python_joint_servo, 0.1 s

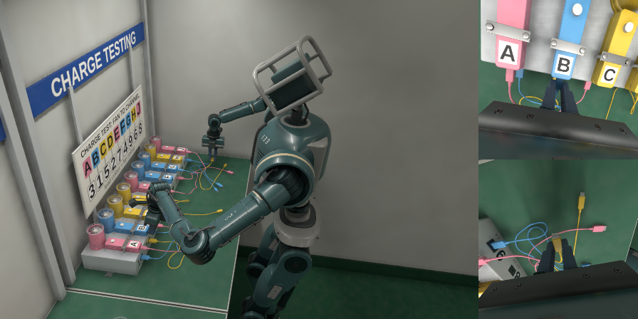R joints 43 77 -66 92 84 -67 102, 389 -452 73, 0 9 -100, -100 -3 0, 15. L joints 55 34 -69 93 54 -81 55, 507 139 99, 21 -6 -98, 1 -100 7, 11. Torso joints 479. Base. Camera 111 1105 1068, 8 -84 -53, -99 -13 6
right.servo_j([0.757, 1.337, -1.159, 1.610, 1.468, -1.177, 1.774])
right.gripper.move(0.015)
left.servo_j([0.956, 0.586, -1.203, 1.629, 0.940, -1.422, 0.962])
left.gripper.move(0.011)
torso.move(0.479)
base.move(0.000, 0.000, 0.000)

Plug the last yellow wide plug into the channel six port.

right.servo_j([0.806, 1.226, -1.178, 1.726, 1.326, -1.285, 1.582])
right.gripper.move(0.000)
left.servo_j([0.956, 0.587, -1.202, 1.631, 0.938, -1.424, 0.964])
left.gripper.move(0.000)
